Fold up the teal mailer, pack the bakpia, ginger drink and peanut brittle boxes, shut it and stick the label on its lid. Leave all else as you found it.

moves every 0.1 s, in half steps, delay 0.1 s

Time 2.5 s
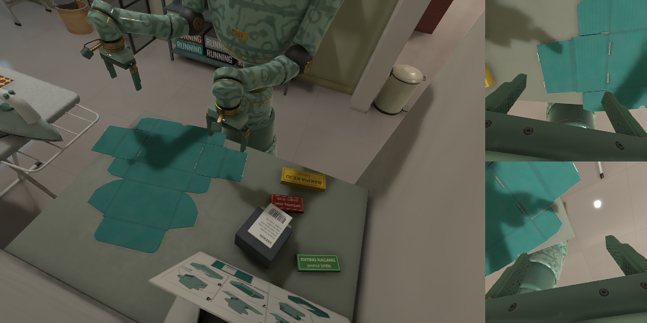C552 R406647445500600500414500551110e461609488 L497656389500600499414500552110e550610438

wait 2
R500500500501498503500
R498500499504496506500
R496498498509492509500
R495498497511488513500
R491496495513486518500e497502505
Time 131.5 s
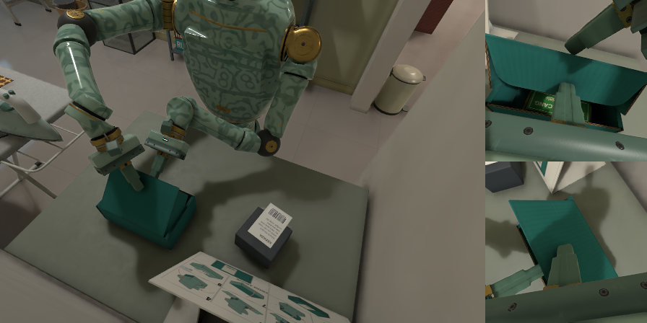C552 R443650339538585464436496423000e395591425 L446656351467548419407500538000e530660394

hold
R503502504 L499502497497500501500
R503508504 L500508500
R504512506 L504514502494498504500e513500493
R504516509 L504518502488498505500e519502494
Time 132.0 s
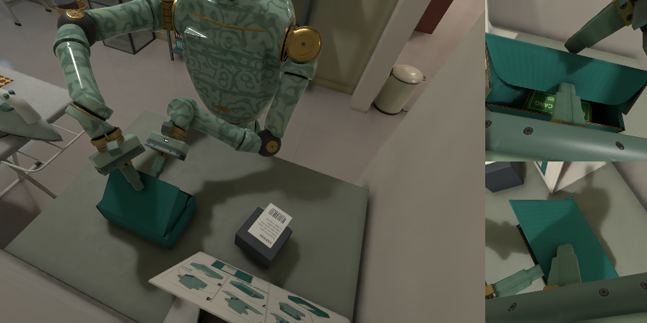C552 R443650339538585464436496423000e395591425 L446657351467547418408500538000e532661394

R504518509 L504518502487500504500
R504518509 L501520503489500503500
R504518509 L502520501491500504500
R504518509 L502518501491500504500
R504522509 L502514501
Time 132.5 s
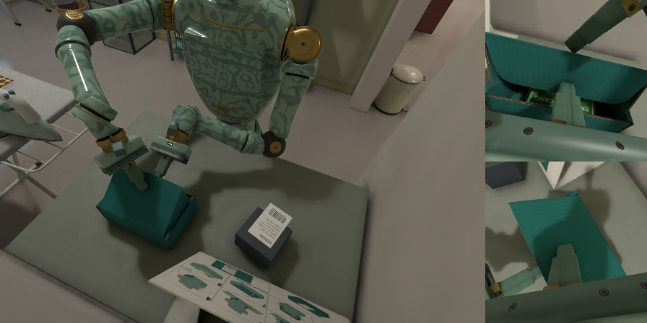C552 R444654342538585464436496423000e394592426 L447663352465537414407501538000e536662394

R504526509
R504522506 L529490510504502497500
R503514504 L567476528508504493510e546516508
R501514503 L587472518510514480507e573506490
R502522505 L591474493506530467509e594480461
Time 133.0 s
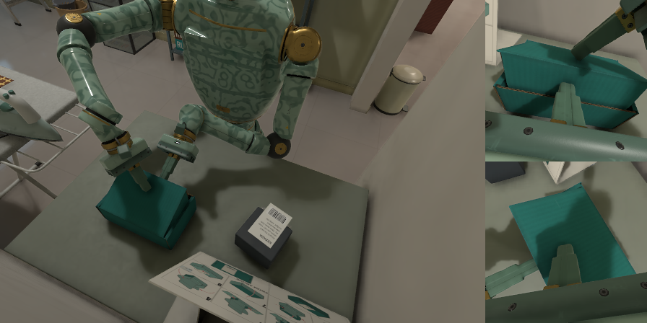C552 R445658343538585464436496423000e393594426 L456661357464541416409503541005e546664394

R504528506 L589476476501542458500e609454441
R502528505 L588476469499546454504e613432437
R503528504 L593478464492542453500e619420449
R501532503 L599482461484538456503e623416467
R501532503 L602486458476532459500e624416487
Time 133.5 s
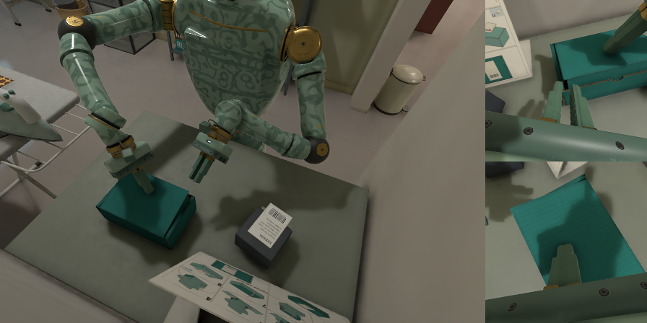C552 R446664345538585464436496423000e392597426 L480655350455555430437536569016e577647381

R499536502 L603490456472530459504
R501540503 L603492454471528460500
R499538502 L603492454470528462503
R496510500 L604498468466528465500
R487468498 L605504489462528469504
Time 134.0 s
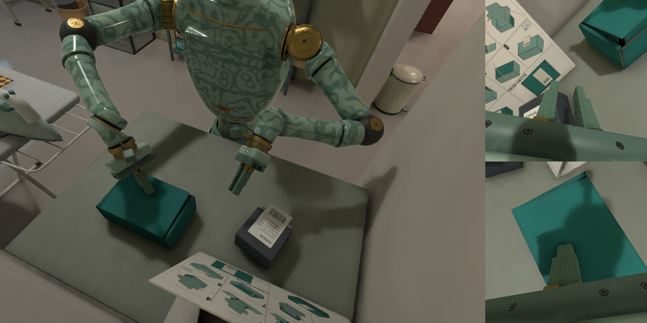C552 R446664345539584463436495423000e392597427 L509653339455553428477571566023e608625390

R462438492e494466508 L605506507458528472500
R435426487 L603504519456530475503
R425438484 L599508522460530477500
R429450481 L587510518464526479500
R429454481 L570510516471522483500
